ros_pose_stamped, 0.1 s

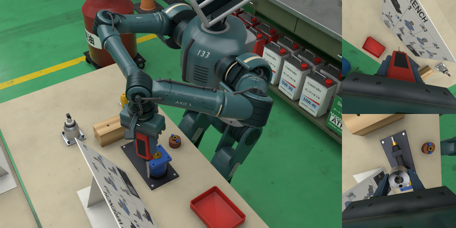R 375 59 175, -1 0 -100, -99 11 1, 49. L 488 299 372, -3 -1 -100, 49 -87 0, 42. Base. Camera 808 954 1163, -39 -62 -68, -85 53 -1
right_pose: {position: {x: 0.3751, y: 0.0585, z: 0.1746}, orientation: {x: 0.668, y: -0.744, z: -0.001, w: 0.004}}
right_gripper: {position: 0.0488}
left_pose: {position: {x: 0.4881, y: 0.2995, z: 0.3722}, orientation: {x: 0.967, y: 0.253, z: -0.014, w: 0.003}}
left_gripper: {position: 0.0419}
base: {forward: 0.0000, left: 0.0000, turn_left: 0.000}

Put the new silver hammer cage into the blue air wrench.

right_pose: {position: {x: 0.3696, y: 0.1076, z: 0.1587}, orientation: {x: 0.692, y: -0.721, z: 0.000, w: 0.002}}
right_gripper: {position: 0.0338}
left_pose: {position: {x: 0.4879, y: 0.2990, z: 0.3731}, orientation: {x: 0.967, y: 0.253, z: -0.014, w: 0.003}}
left_gripper: {position: 0.0269}
base: {forward: -0.0002, left: 0.0000, turn_left: 0.000}
